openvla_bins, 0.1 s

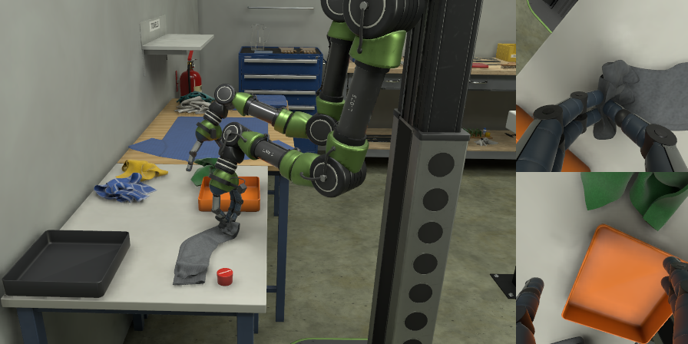R -166 -29 1626, -1 93 36, 87 -17 47, 126, tips 0 -75 145, 12 74 147, -12 74 146. L -86 129 1389, 10 89 44, -74 36 -57, 0, tips 0 9 146, 12 -7 147, -12 -6 148. Base. Camera 686, 1 -93 -37

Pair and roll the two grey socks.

128 128 128 128 128 128 255 128 128 128 128 128 128 128 128 128 125 129 125 137 132 118 0 128 128 128 128 128 128 128 128 128 128 128 128
